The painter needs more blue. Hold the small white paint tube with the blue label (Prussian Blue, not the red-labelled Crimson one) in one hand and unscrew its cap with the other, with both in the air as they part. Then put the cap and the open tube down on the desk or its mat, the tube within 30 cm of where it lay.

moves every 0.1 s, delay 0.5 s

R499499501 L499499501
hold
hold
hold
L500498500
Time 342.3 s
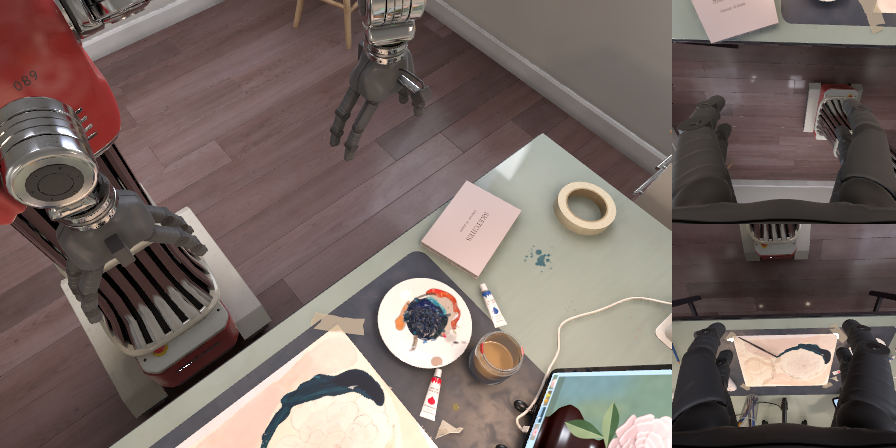C559 R436643318500600501578500562126t518426647i518574647m482574647r482426647e362596285 L515654389500600500422500438126t518574647i518426647m482426647r482574647e490607466

hold
R500498500
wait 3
R499498500500503499500t500504500i500496500m500496500r500504500 L501498499t500496500i500504500m500504500r500496500
R500497498501507498500t500507500i500493500m500493500r500507500 L504498497499501500500t500493500i500507500m500507500r500492500
R500494494503513497500t500510500i500491500m500491500r500509500 L508497494498502499500t500490500i500510500m500510500r500490500
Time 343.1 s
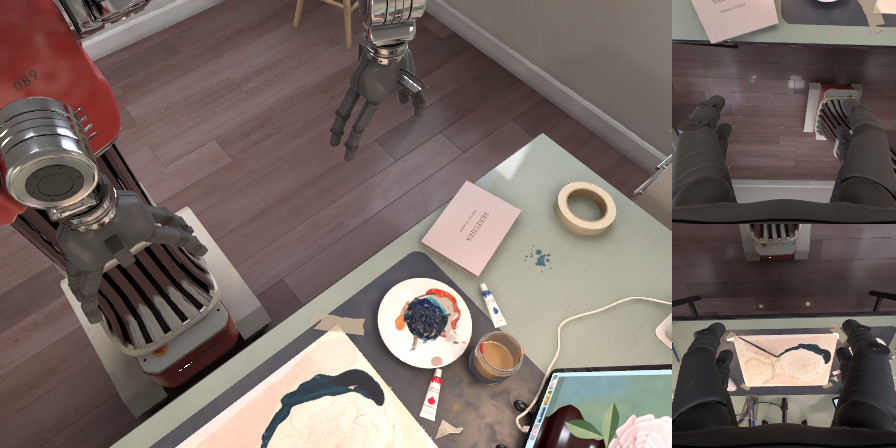C559 R437643318500600501578500562126t518426647i518574647m482574647r482426647e362596285 L515654389500600500422500438126t518574647i518426647m482426647r482574647e490607466

R501492491504520497500t500510500i500490500m500490500r500510500 L512496491497502499500t500490500i500510500m500510500r500490500
R501490487506528496500t500508500i500490500m500490500r500510500 L517494487496503499500t500491500i500510500m500510500r500490500
R502488485508534494500t500506500i500489500m500489500r500511500 L521493483496504498500t500494500i500510500m500510500r500490500
R502487483511539494500t500505500i500489500m500489500r500511500e481499489 L525493480495505497500t500495500i500511500m500511500r500489500
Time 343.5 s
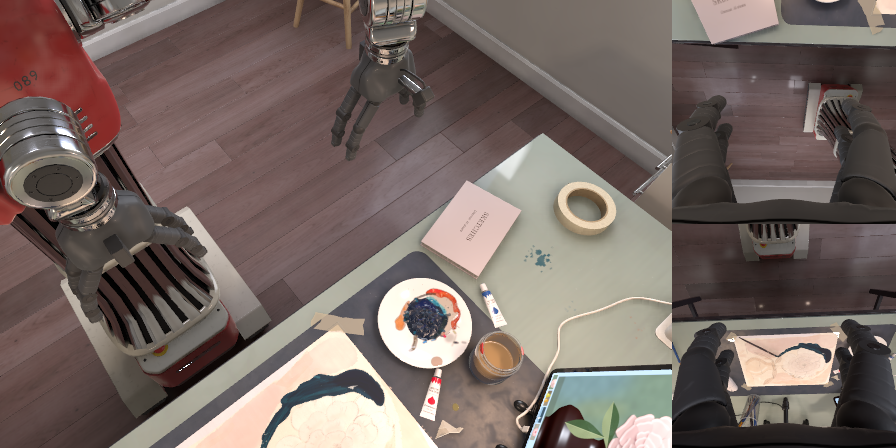C559 R437643318501600501580499560126t518429647i518571647m482571647r482429647e362596285 L516654388500600500421500438126t518571647i518429647m482429647r482571647e490607465

R502487483513541495500t500506500i500489500m500489500r500511500e480497490 L528492477495505497500t500494500i500511500m500511500r500489500
R502486482514542497500t500507500i500489500m500489500r500511500 L530491477494505498500t500493500i500510500m500510500r500491500
R502486482516542498500t500507500i500489500m500489500r500511500 L530492476494505498500t500493500i500504500m500504500r500496500
R502486482517541498500t500508500i500489500m500489500r500511500 L530492476494505497500t500492500i500503500m500503500r500497500e505491474
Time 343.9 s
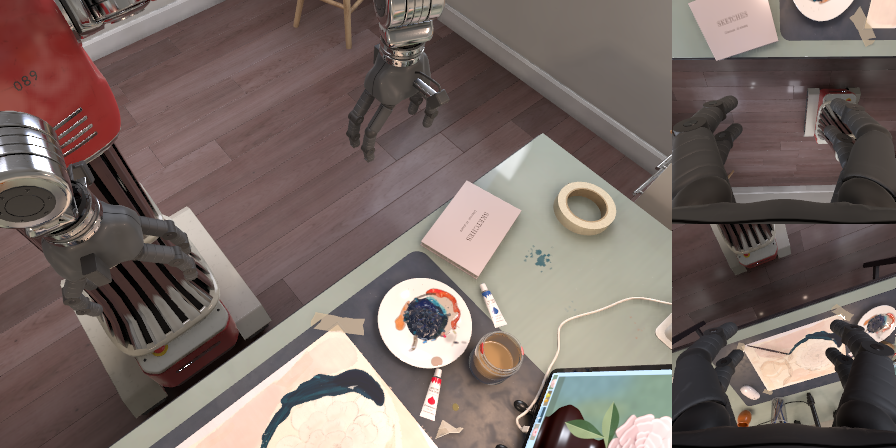C559 R438640313507600506595491530101t518441647i518558647m482558647r482442647e359596283 L522652384501600495419498441101t518559647i518441647m482441647r482558647e491605462

R501487483518540499500t500508500i500489500m500489500r500511500 L530491476495505496500t500501500i500506500m500506500r500494500
R501487483519539501500t500509500i500489500m500489500r500511500 L529491477495505496500t500492500i500521498m500521498r500479498
R502488483521539502500t500508500i500489500m500489500r500511500 L530493477494505497500t500500499i500500499m500500499r500500499
R503488484522539503500t500509500i500494500m500494500r500506500e484503494 L530492476494504497500t500497500i500494500m500494500r500506500
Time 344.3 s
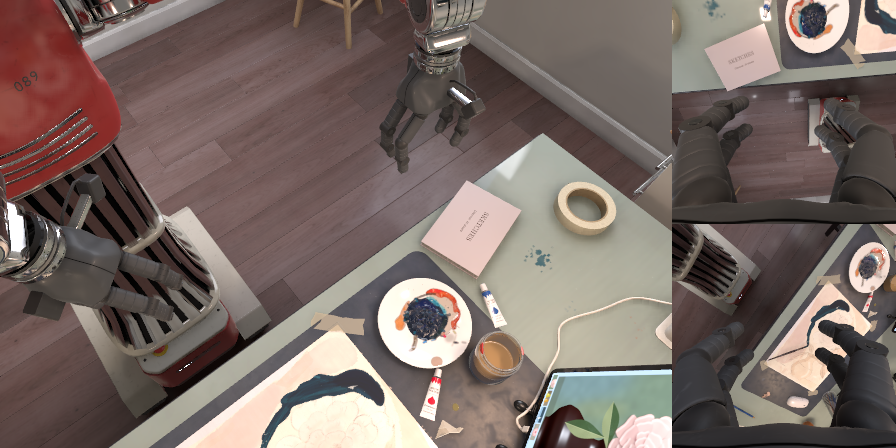C559 R439635306520597517594486471080t518449647i518545647m482545647r482455647e350596278 L534650374503599488415496447081t518551647i518454647m482454647r482546647e493602454

R502489485524538504500t500510499i500496499m500496499r500504499e486501495 L530491476494504496500
R501489487525536505500t500511500 L527491478495505496500t500499500
R500491488526535506500t500506498i500489497m500489497r500511497 L526494480495505496500
R501490489527535507500t500501500i500499500m500499500r500501500 L525492481495505496500
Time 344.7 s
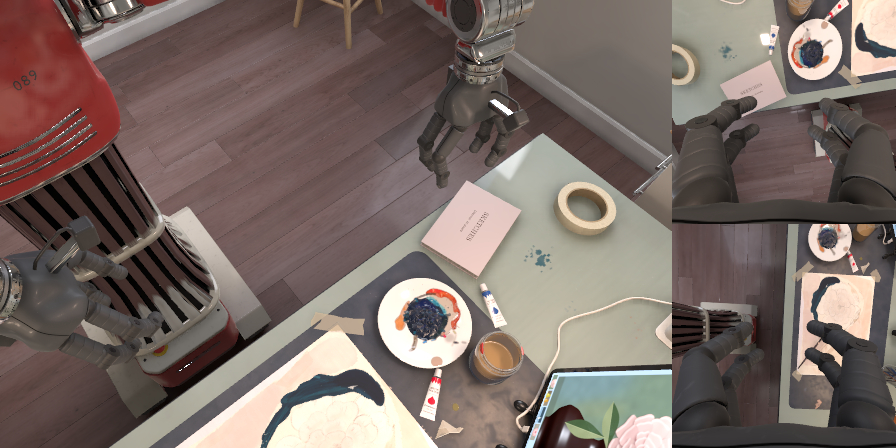C559 R440629299533591527562500422057t518459647i518532647m482532647r482468647e343597275 L546647363506598481411496454063t518545647i518466646m482466646r482534646e495599442

R500493490527533507500t500501500 L521493485495504496500
R500493493527530508500t500502501e488505496 L517494487495504496500
R500494494526527508500e489503497 L515495489495504496500
R500495495522522507500t500501500e491503498 L513495491496503497500
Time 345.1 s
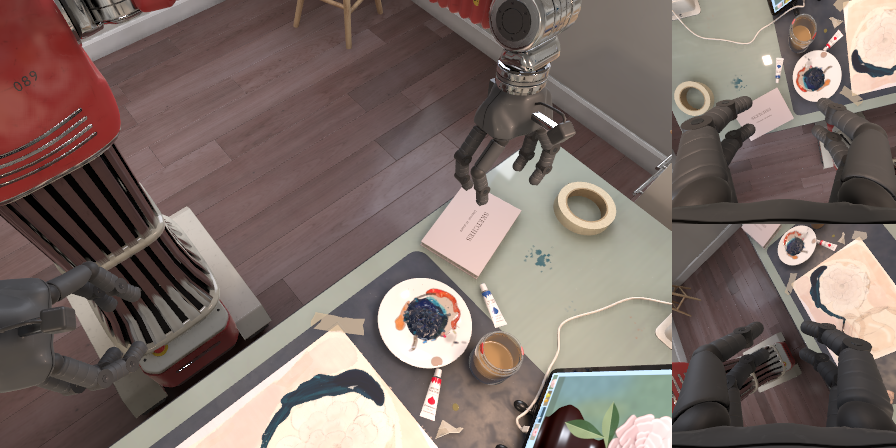C559 R441626293543583535519529406040t518470647i518527646m482527646r482473646e337598273 L557645354508596474409496460072t518544647i518457647m482457647r482544647e495599428

R500498496518517506500r500499500 L509498494497502498500
R500497497513511504500m500501500 L505498494e488506467
R500497500508507502500i500501500e496500499 L503497499499501498500e490504472
R499497501 Le493503482
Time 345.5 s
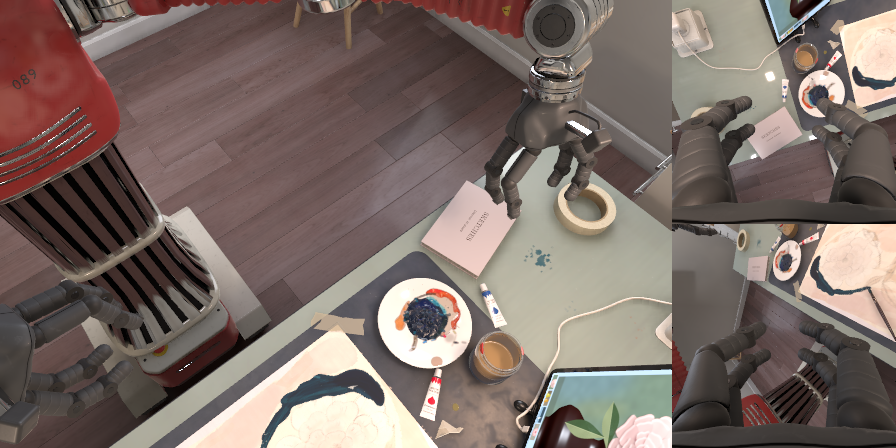C559 R442622289555572544469566432035t518474647i518525646m482525646r482475646e332601271 L567642346510593465406498467072t518544647i518456647m482456647r482544647e494600413

hold
R499499501500500500500 L499499501
hold
R499499500
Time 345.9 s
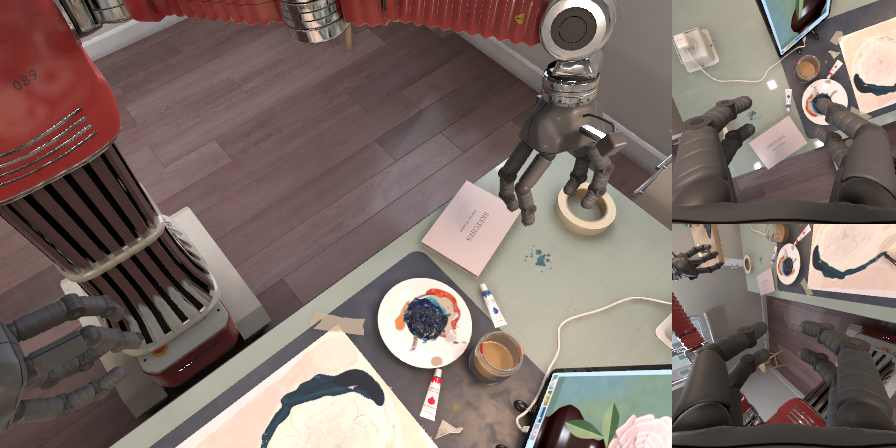C559 R443622287559565547450576458035t518474646i518525646m482526646r482474646e329602270 L571642343512591461405500470072t518544647i518456647m482456647r482544647e490601400

hold
hold
hold
hold
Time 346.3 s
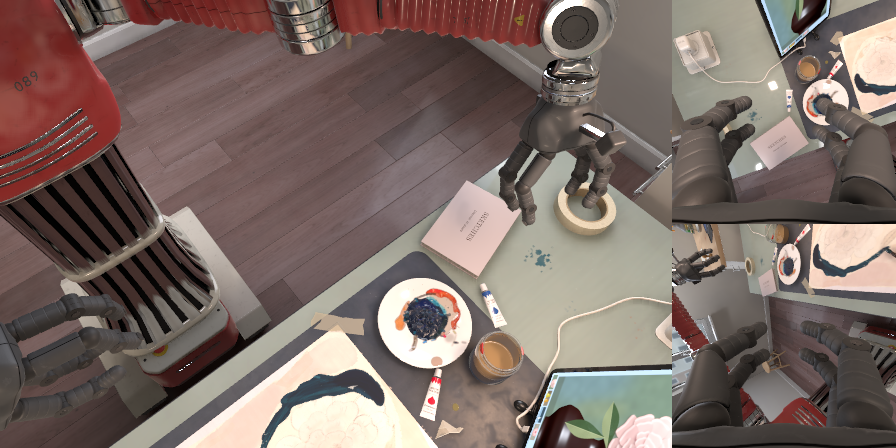C559 R443621287560564547449577460036t518474646i518526646m482526646r482474646e328602270 L571641343512591461404500471072t518544647i518456647m482456647r482544647e488602394

R499498502
R499497502
hold
hold
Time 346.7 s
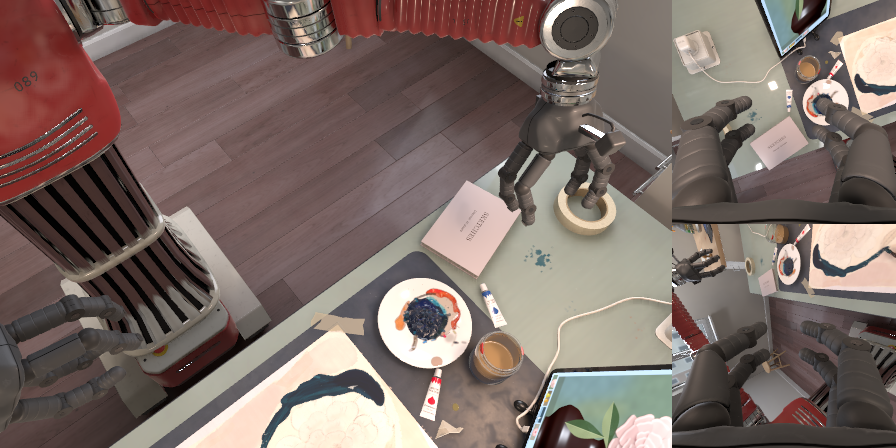C559 R443621287560564547450577460036t518474646i518526646m482526646r482474646e328602270 L571641343512591461404500471072t518544647i518456647m482456647r482544647e487602393

hold
R499500501e501506499 L500501500e507501514
R499505501e503518497 L501506500e510506520
R500513501e505530496 L502512501e509512516
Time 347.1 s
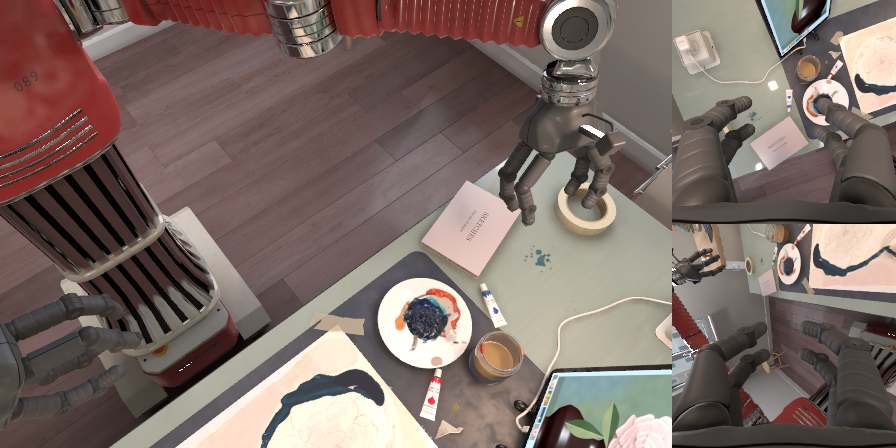C559 R443621287560564547450577460036t518474646i518526646m482526646r482474646e328602270 L571641343512591461404500471072t518544647i518456647m482456647r482544647e487602393

R500520500e506537495 L501518500500500501500e509519514
R500524499e506540495 L500523499e511524520
R500528501e505543495 L500528502e513529523
R500522502500500500500e504535496 L500523502500500500500e510525517
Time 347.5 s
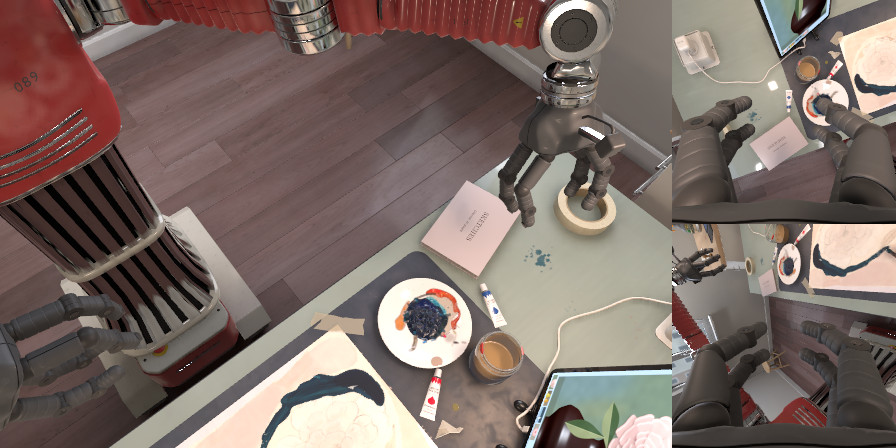C559 R442621287560564547450577460036t518474646i518526646m482526646r482474646e328602270 L571642343512591461404500471072t518544647i518456647m482456647r482544647e488602395

R499519501e504528496 L499518501e507521511
R499517500e504527496 L499516499e506520509
R499520501e504531495 L499520501e507525509
R500522501e504533495 L500522501e507527510
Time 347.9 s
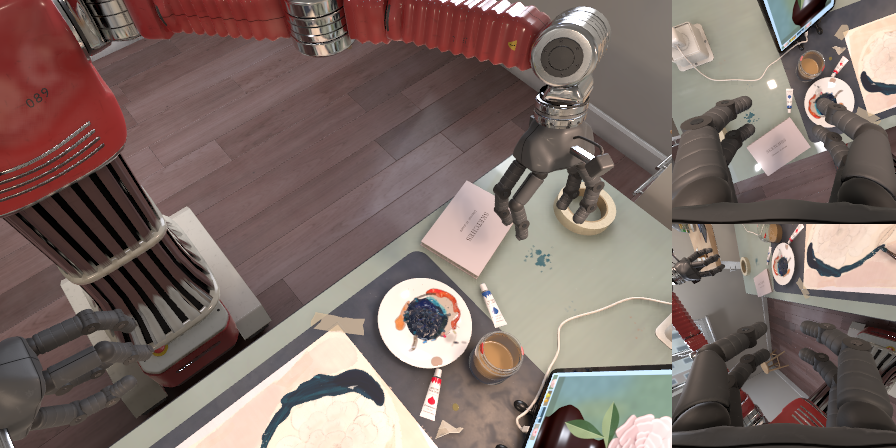C559 R443631287560564547449577460036t518474646i518526646m482526646r482474646e330617268 L572652343511592462404500471072t518544647i518456647m482456647r482544647e493610402

R500522501e505533495 L499522501e507528509
R499521501e505532495 L499520501e507526508
R499520501e505532495 L500520501e506526507
R499521501e505533495 L500521501e506527507
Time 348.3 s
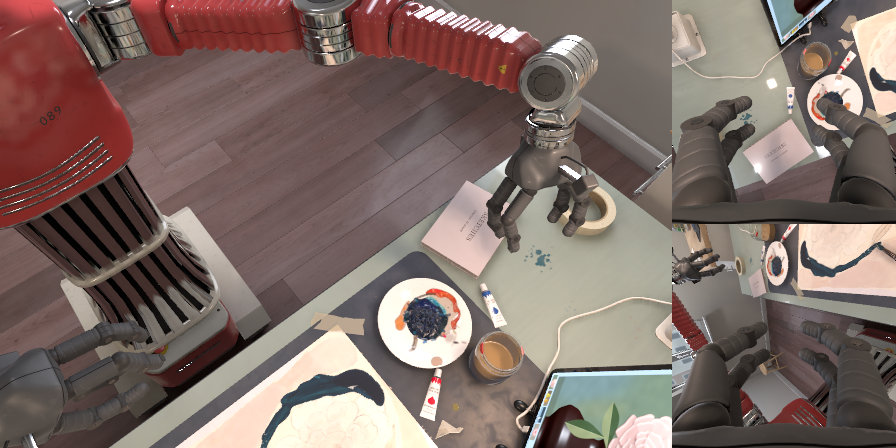C559 R443639287560564547449577460036t518474646i518526646m482526646r482474646e331630266 L571659343512592462404500470072t518544647i518456647m482456647r482544647e496619408

R500521501e505533495 L499521500e506529507
R500521501e506534495 L499521501e507529507
R499519501e506533495 L499519501e506528507
R498516502e507532495 L499515502e506528506
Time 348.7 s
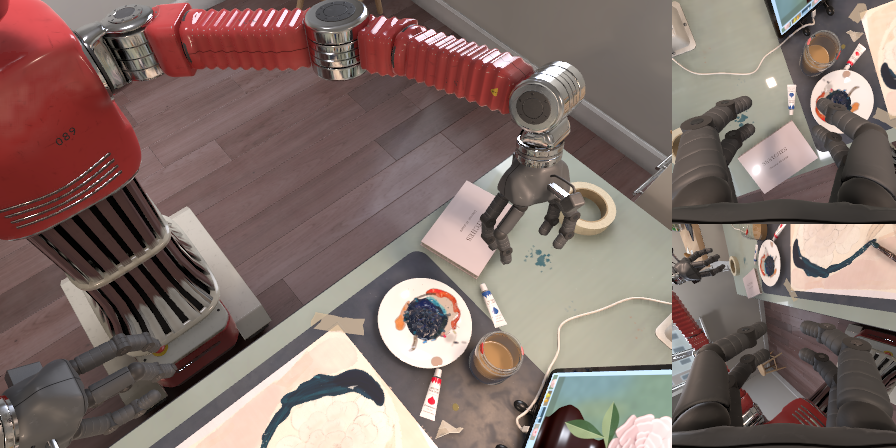C559 R443650287560564548449576460036t518474646i518526646m482526646r482474646e333644264 L572670343511592462404500470072t518544647i518456647m482456647r482544647e499630412

R499510502e507526496 L499509501e505523504
R499503502e506517499 L499502501499500499500e504514503
Re503508501 L499497501
R498497501
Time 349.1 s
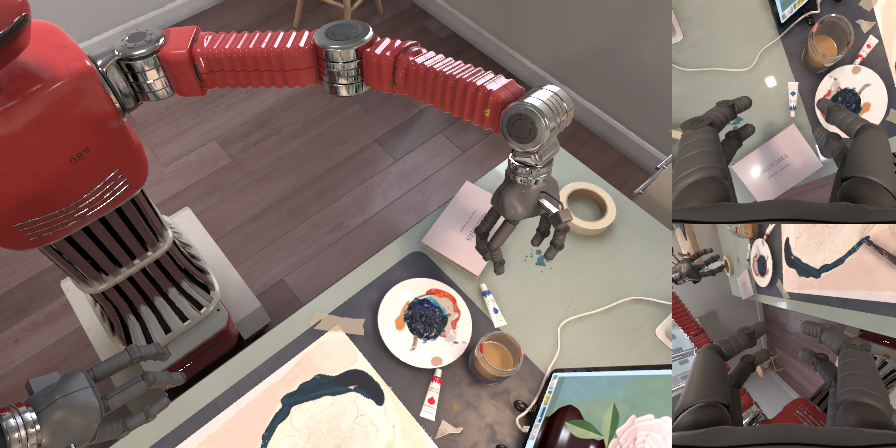C559 R443658287560564547449576461036t518474646i518526646m482526646r482474646e335658262 L572679343511592462404500470072t518544647i518456647m482456647r482544647e502642415

hold
R500501500500500500500
R500499501
L499503498501500500500
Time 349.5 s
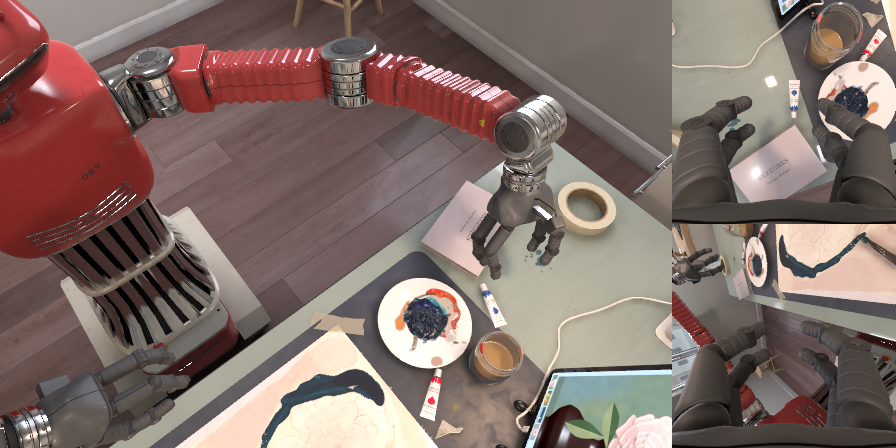C559 R443663287560564547449577461036t518474646i518526646m482526646r482474646e338668260 L572684343512591461404500471072t518544647i518456647m482456647r482544647e504651417

L501510492
L504522485502500501500
L506532480502499501500
L505538480502499501500
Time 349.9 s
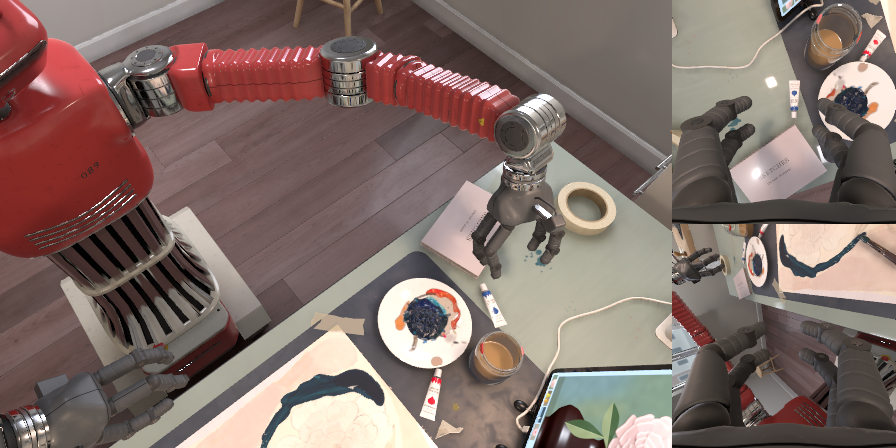C559 R443663287560564548449576460036t518474646i518526646m482526646r482474646e338669260 L572684343512591461404500470072t518544647i518456647m482456647r482544647e504651417

L503539486
L501531494
L500520499
L500509500
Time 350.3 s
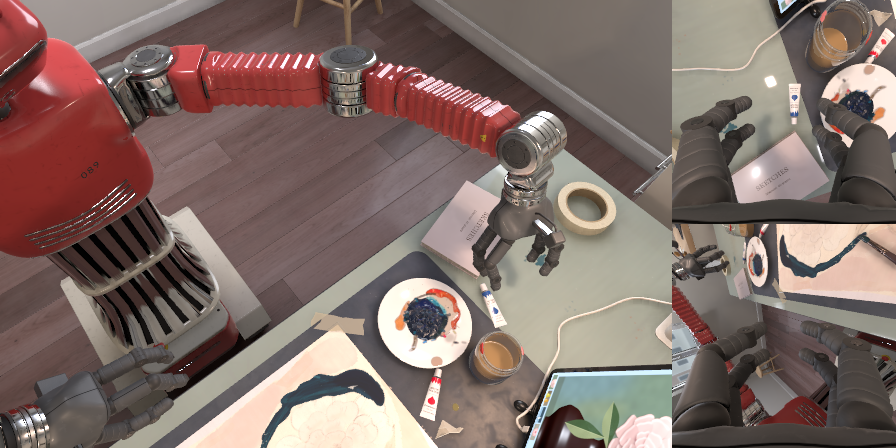C559 R443663287560564547449576460036t518474646i518526646m482526646r482474646e338669260 L573690339511592463404500470072t518544647i518456647m482456647r482544647e503652412

L499503500
hold
hold
hold
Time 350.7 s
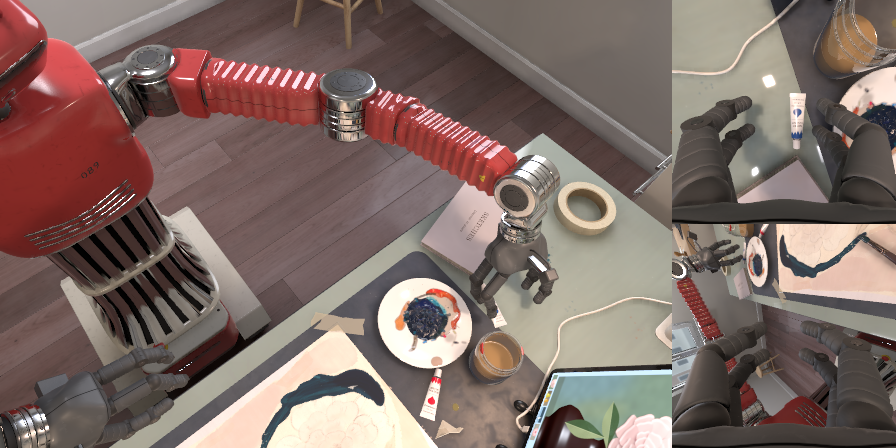C559 R443663287560564547449576460036t518474646i518526646m482526646r482474646e338669260 L574705334511593464405500470072t518544647i518456647m482456647r482544647e502658404

hold
hold
L499497501
hold
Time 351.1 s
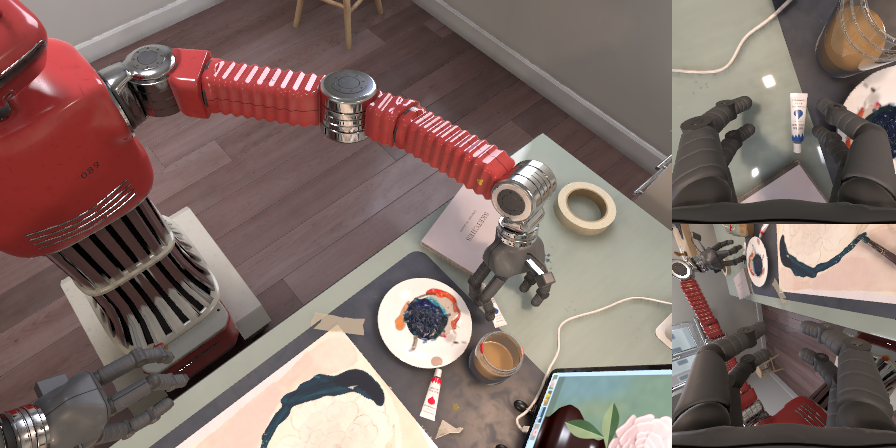C559 R443663287560564547449577460036t518474646i518526646m482526646r482474646e338669260 L574707334511593464405500470072t518544647i518456647m482456647r482544647e503660405

hold
hold
hold
L500501501
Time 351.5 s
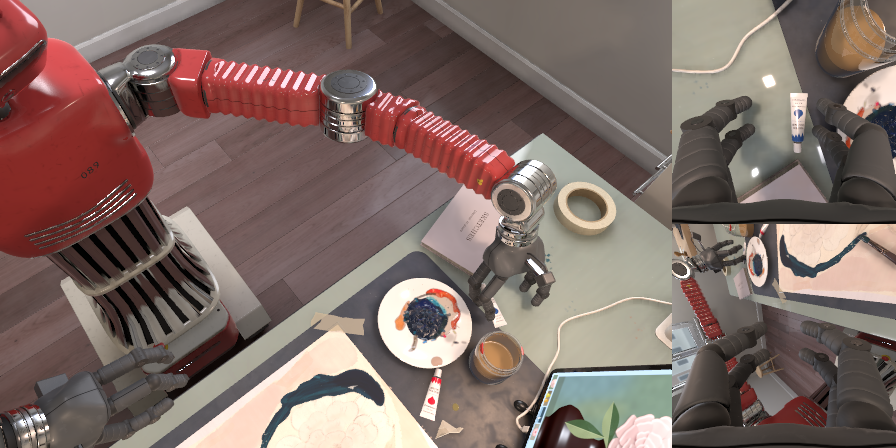C559 R443663287560564547449577460036t518474646i518526646m482526646r482474646e338669260 L574707334511593464405500470072t518544647i518456647m482456647r482544647e503660405

L500503501
L499505501
L499505501
L499504501
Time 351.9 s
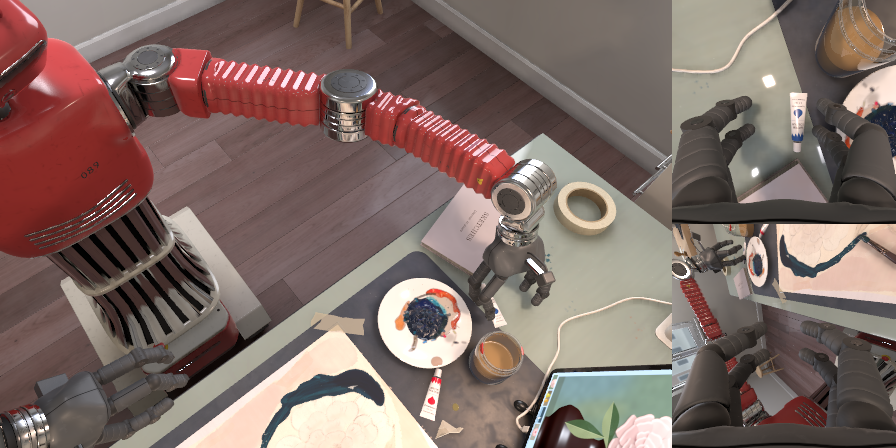C559 R443663287560564547449577460036t518474646i518526646m482526646r482474646e338669260 L574706334511593464405500470072t518544647i518456647m482456647r482544647e503660405

L500504500
L500504500
L499498500
hold
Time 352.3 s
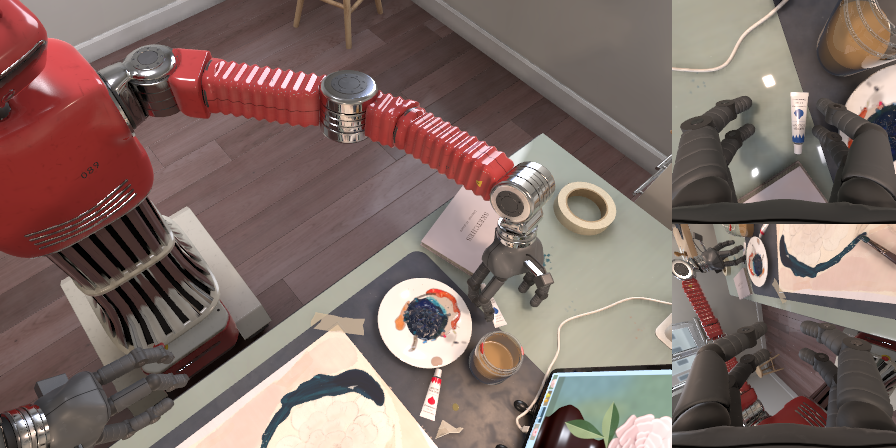C559 R443663287560564547449577460036t518474646i518526646m482526646r482474646e338669261 L574708334511593464405500470072t518544647i518456647m482456647r482544647e503660405

hold
hold
hold
hold
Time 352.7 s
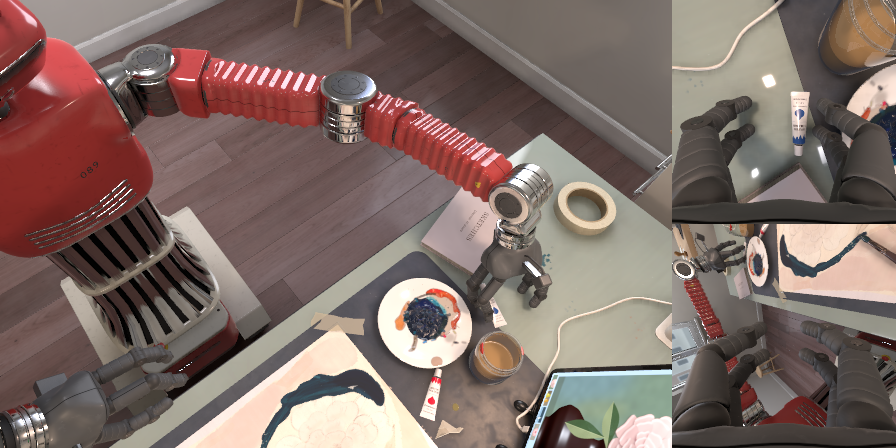C559 R442663287560564547449577460036t518474646i518526646m482526646r482474646e338669260 L574709334511593464405500470072t518544647i518456647m482456646r482544646e503661405

L500503499t500497496i500503496m500503496r500497496
L500508497t500493491i500507491m500507491r500493491
L499510496t500491487i500509487m500510488r500491487
L499509497t500490488i500509488m500511488r500490488
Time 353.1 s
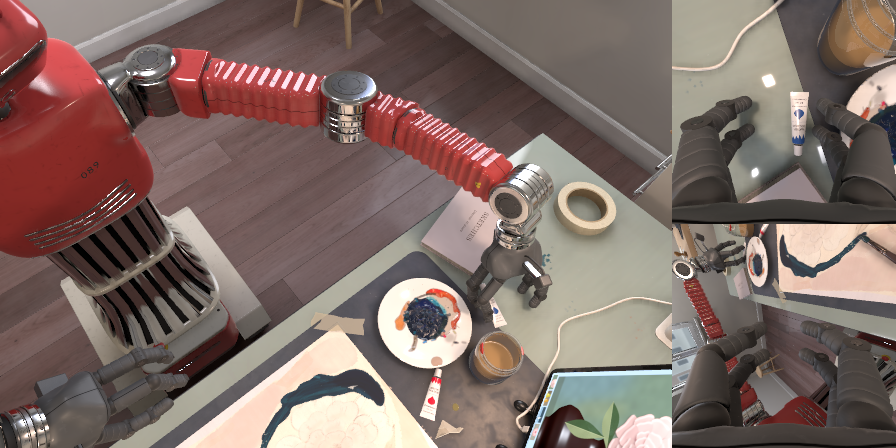C559 R443663287560564547449577460036t518474646i518526646m482526646r482474646e338669260 L574709334511593464405500470072t518544647i518456647m482456647r482544647e503661405

L498506498t500492493i500509493m500511493r500490493
L497503498t500495497i500504497m500505497r500496497
Li500503499m500503499r500497499
L498500500t500497500i500503500m500503500r500497500
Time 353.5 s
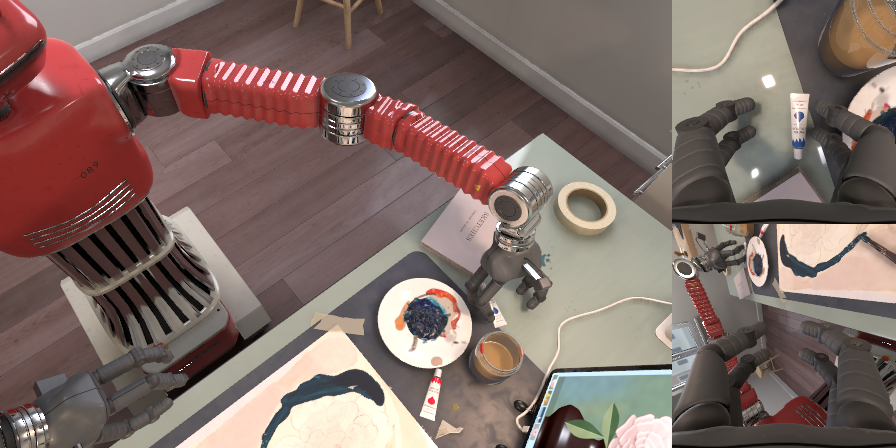C559 R442663287560564547449577460036t518474646i518526646m482526646r482474646e338669261 L574711333511593464405500470060t518538640i518462640m482460640r482539640e503661405

Lt500505505i500506498m500505499r500495499
L499499501t500500501i500502499m500503500r500498500
Lt500498498r500499500
Li500499501m500500501r500500501
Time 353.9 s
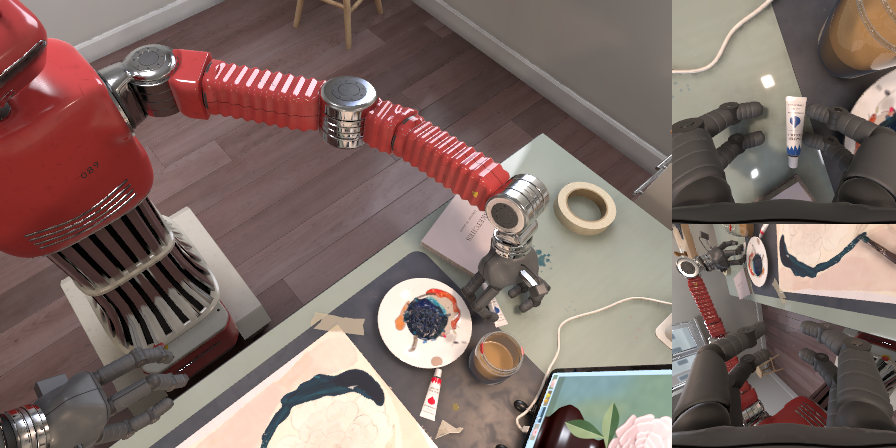C559 R442663287560564547449577460036t518474646i518526646m482526646r482474646e338669260 L573713332511593464405500470041t518528631i518471631m482471631r482529631e502663404

Li500501501m500501501r500499501
Lt500496500i500504501m500504501r500495501
Lt500495500i500505500m500505500r500495500
Li500505500m500505500r500495500
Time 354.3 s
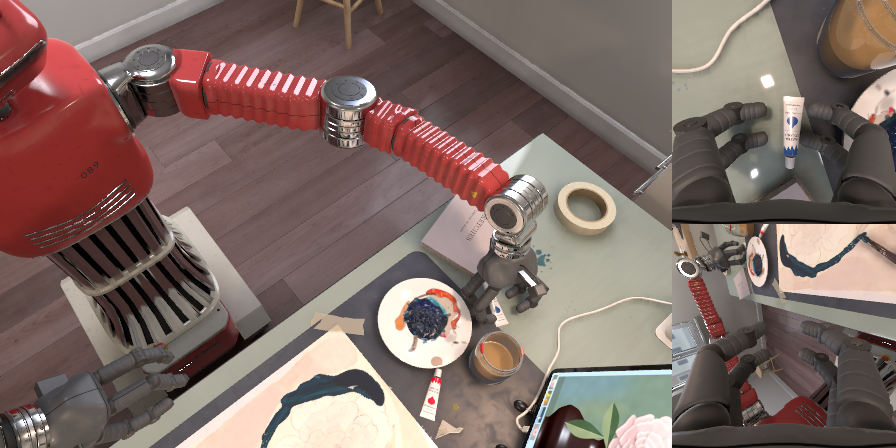C559 R443663287560564547449577460036t518474646i518526646m482526646r482474646e338669261 L573713332511593464405500470038t518529633i518475630m482475630r482526630e503663405

Lt500497500i500505500m500505500r500495500
Lt500497500i500505500m500505500r500495500
Lt500497500i500505500m500505500r500495500
Lt500497500i500505500m500505500r500495500
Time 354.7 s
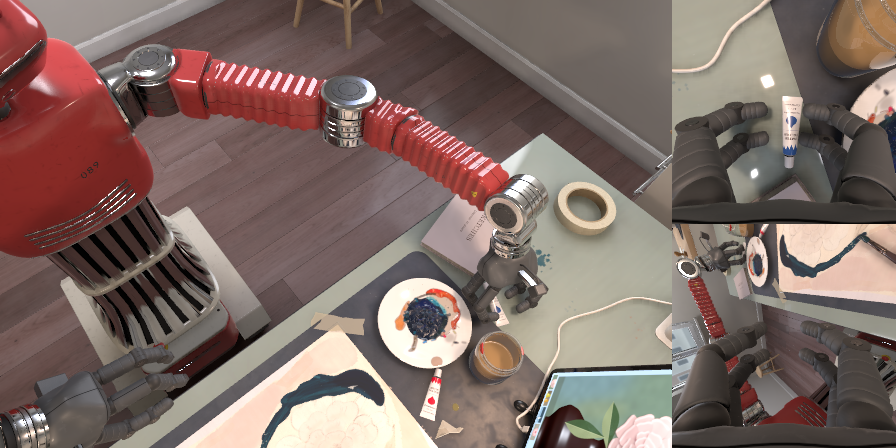C559 R443663287560564547449577460036t518474646i518526646m482526646r482474646e338669261 L573713332511593464405500470032t518525631i518477631m482477631r482523631e503663405

Lt500496500i500505500m500505500r500495500
Lt500496500i500505500m500499500r500501500
Lt500496500i500505500m500499500r500501500
Lt500496500i500505500
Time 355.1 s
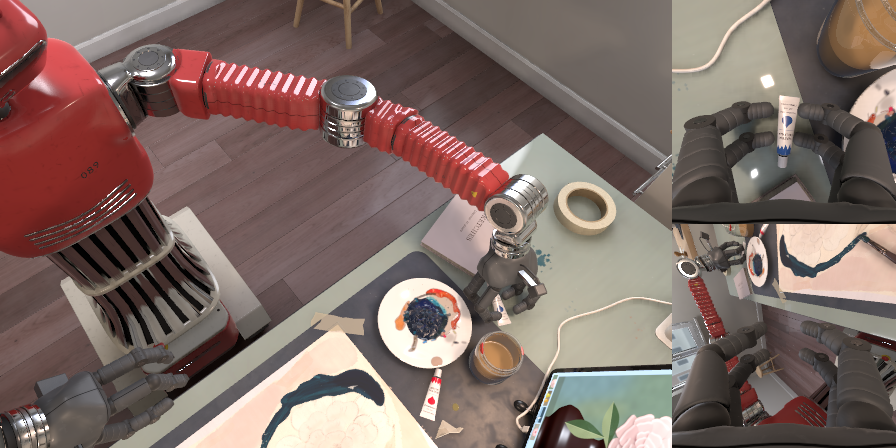C559 R443663287560564547449577460036t518474646i518526646m482526646r482474646e338669260 L573713332511593464405500470021t518520631i518483631m482483630r482518630e503663405

Lt500496500i500505500
Lt500496500i500505500
Lt500496500
Lt500496500
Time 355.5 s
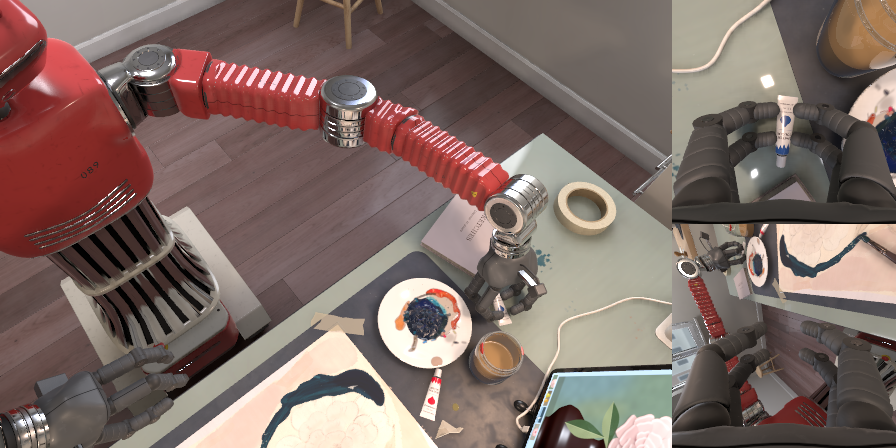C559 R443663287560564547449577460036t518474646i518526646m482526646r482474646e338669261 L573713332511593464405500470012t518516631i518488631m482485631r482515631e503663405

Lt500496500
Lt500496500
Lt500500499i500502499m500501500r500499500
Lt500500498i500505497m500503498r500496498
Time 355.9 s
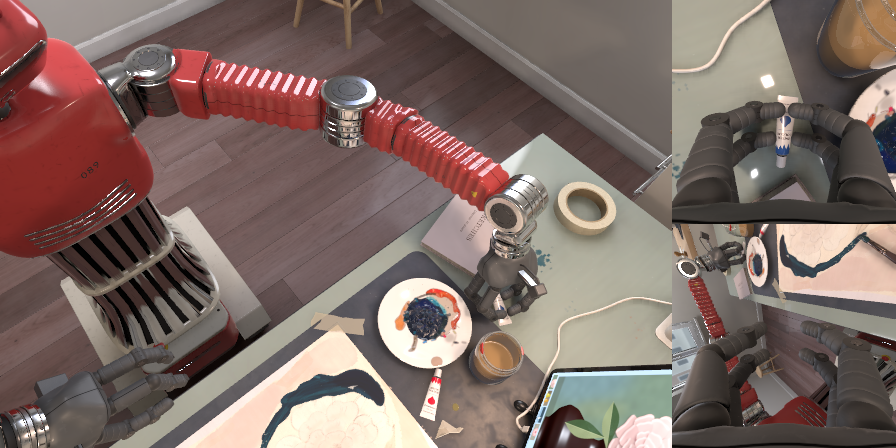C559 R443663287560564547449577460036t518474646i518526646m482526646r482474646e338669260 L573713332511593464405500470000t518510631i518494631m482484631r482516631e503663405

L500499500
Lt500498499m500504499
Lt500498499r500497499
hold
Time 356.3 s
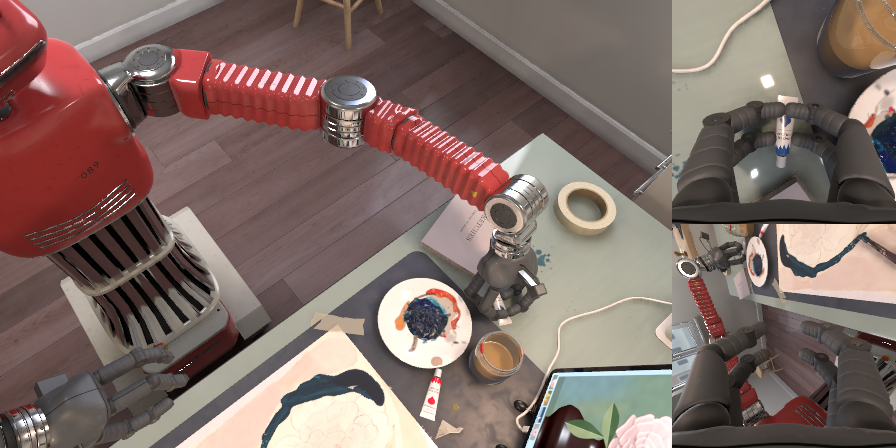C559 R443663287560564547449577460036t518474646i518526646m482526646r482474646e338669260 L573713332511593464405500470000t518507632i518494632m482484631r482516631e503663405

Lm500503499
Lt500498499
L499496500
L499491501
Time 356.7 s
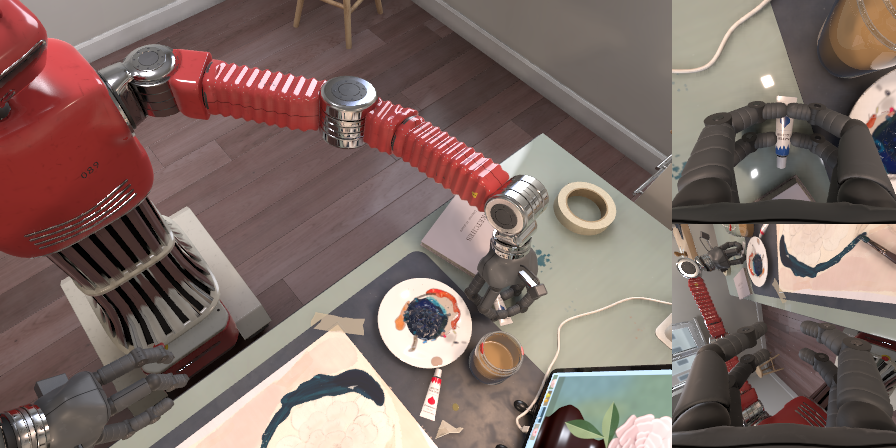C559 R443663287560564547449577460036t518474646i518526646m482526646r482474646e338669260 L573713332511593464405500470000t518508631i518496631m482485630r482515630e503663404

L499484501
L499477503i500503498
L496472510t500499499
L493473519
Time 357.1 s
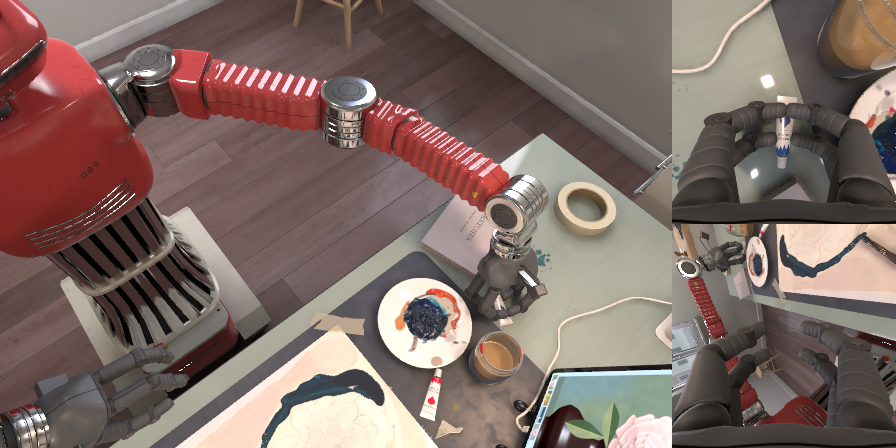C559 R443663287560564547449577460036t518474646i518526646m482526646r482474646e338669260 L573713332511593464405500470000t518508631i518496631m482486630r482515630e503663404

L490480531
L487490537
L485497541
L485499541
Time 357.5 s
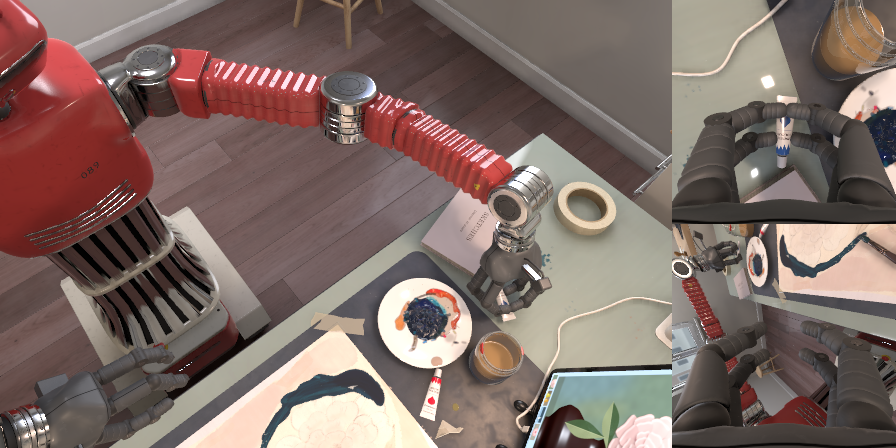C559 R443663287560564547449577460036t518474646i518526646m482526646r482474646e338669260 L573708332511593464405500470000t518508631i518496631m482486630r482515630e503660405

L486500539
L488502534
L490509527
L493514518
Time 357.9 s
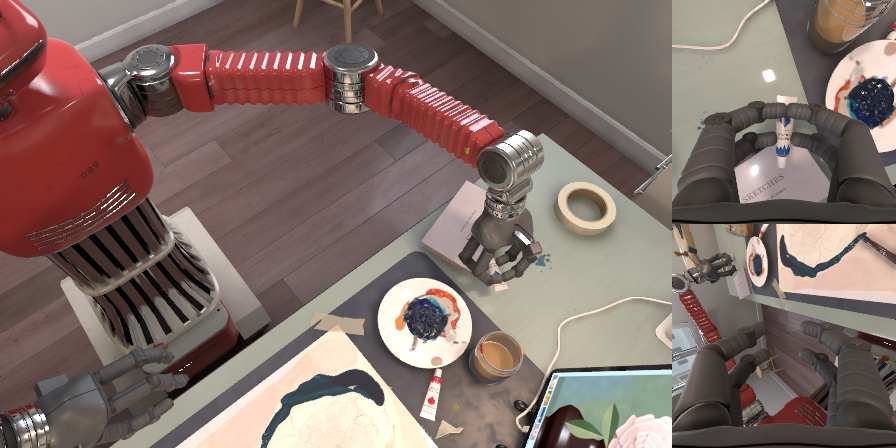C559 R443663287560564548449577460036t518474646i518526646m482526646r482474646e338669261 L568700345512593464405500470000t518509630i518496630m482486630r482515630e504659421

L496516510
L499515505
L500510502
L500506501i500502499
